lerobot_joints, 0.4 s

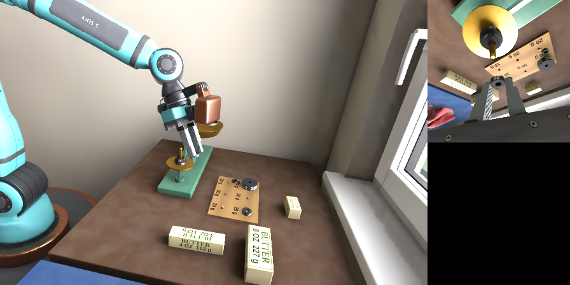R joints -26 -10 124 -21 44 44, 585 193 143, 47 -5 -88, 10 100 0, 22. Camera 887 -355 435, -38 84 -39, 89 45 9
{"j1.pos": -25.8, "j2.pos": -9.6, "j3.pos": 123.6, "j4.pos": -21.0, "j5.pos": 43.5, "j6.pos": 43.7, "grip.pos": 20}

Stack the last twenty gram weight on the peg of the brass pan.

{"j1.pos": -27.5, "j2.pos": -15.1, "j3.pos": 125.8, "j4.pos": -14.9, "j5.pos": 44.2, "j6.pos": 31.2, "grip.pos": 17}
